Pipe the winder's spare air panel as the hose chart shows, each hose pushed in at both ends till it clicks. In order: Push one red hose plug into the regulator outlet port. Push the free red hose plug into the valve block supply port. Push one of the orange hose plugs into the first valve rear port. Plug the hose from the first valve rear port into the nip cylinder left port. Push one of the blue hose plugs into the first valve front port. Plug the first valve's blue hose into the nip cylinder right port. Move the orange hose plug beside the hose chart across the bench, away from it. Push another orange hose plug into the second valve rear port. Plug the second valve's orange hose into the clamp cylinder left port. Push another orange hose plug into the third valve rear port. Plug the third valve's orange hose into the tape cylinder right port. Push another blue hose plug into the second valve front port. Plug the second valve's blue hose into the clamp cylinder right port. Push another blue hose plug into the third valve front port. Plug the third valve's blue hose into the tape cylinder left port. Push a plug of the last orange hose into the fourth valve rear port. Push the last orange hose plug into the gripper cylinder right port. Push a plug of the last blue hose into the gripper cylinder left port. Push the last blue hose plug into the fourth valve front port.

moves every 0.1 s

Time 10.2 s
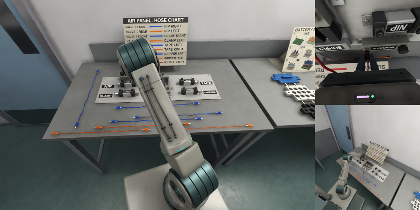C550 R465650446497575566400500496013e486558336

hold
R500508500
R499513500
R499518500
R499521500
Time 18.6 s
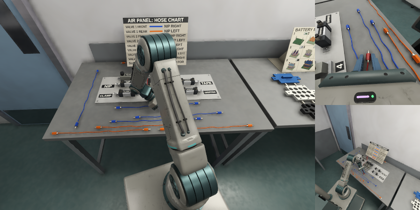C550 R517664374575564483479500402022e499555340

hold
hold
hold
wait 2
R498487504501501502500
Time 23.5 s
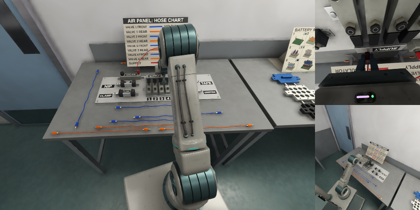C550 R508651443497574567400500496014e513549339

hold
hold
R499507500
R499500500
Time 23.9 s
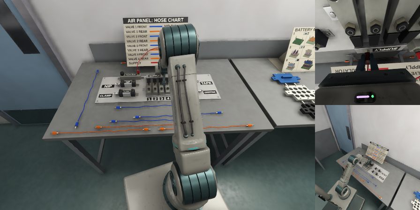C550 R508651443497575567400500496013e513549338

R499498500
R499498500499500500500
hold
hold
R499498500500500500511
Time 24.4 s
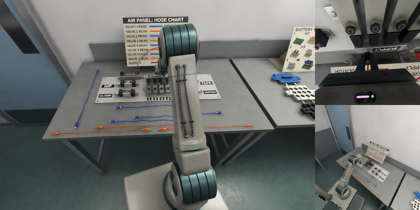C550 R508651442498576565400500496013e513548338

hold
hold
hold
hold
hold
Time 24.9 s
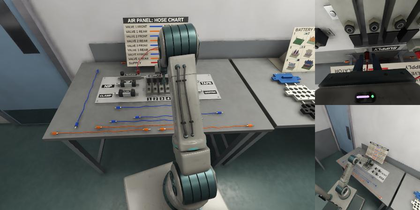C550 R508650443498576565400500496024e513548338

R501490489500500500506
R501479476
R502472460
R503475450498498500500
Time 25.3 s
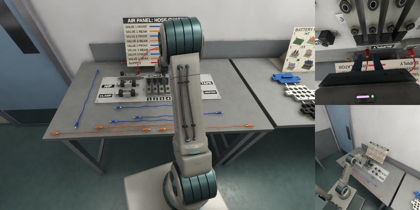C550 R508643434498576565400500496030e514541329

R504481442491492499500
R504486438483484498500e542474463
R503490441478479496500e539482471
R499493446476476495500
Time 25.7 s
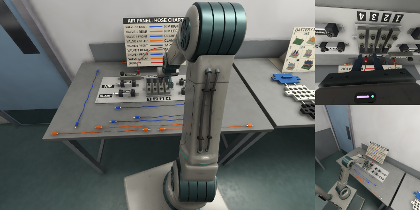C550 R510637410490586549403501477030e526531314

R495496451475476492500
R494497454476476490500
R491497457477476488500
R489498459478476487500
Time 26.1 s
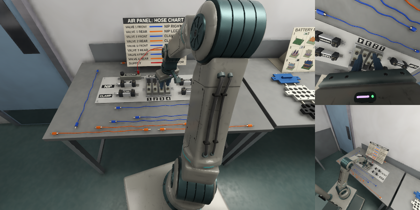C550 R507635391491598516416501446030e528529310

R487498461480476485500
R486499461481476483500
R484499462483476481500
R483499463484477480500
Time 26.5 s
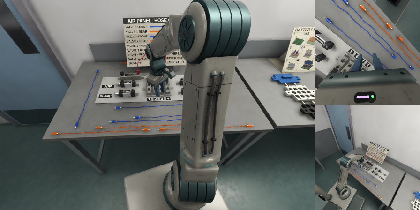C550 R503635377509599493435501424030e522530312

R481500463486477479500
R479501462488476478500
R477504460490476477500
R476507459493477476500
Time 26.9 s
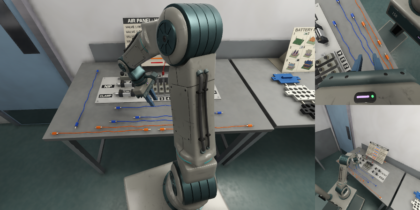C550 R494635359546587485468500405030e512532314

R477515460495478477500
R479523463496479479500
R484530471498483483500
R489532480499487487500
